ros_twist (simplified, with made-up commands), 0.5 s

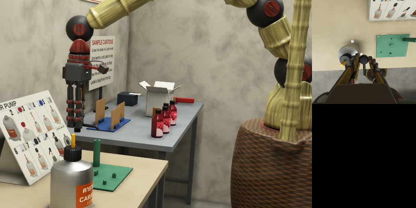R 533 481 1002, 0 -1 -100, 39 -92 1, 30. Camera -393 1386 1297, 56 -81 -18, -81 -58 6

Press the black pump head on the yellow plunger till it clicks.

twist: {linear: {x: -0.095, y: 0.123, z: 0.043}, angular: {x: 0.00, y: 0.00, z: 0.00}}
gripper: {position: 0.020}
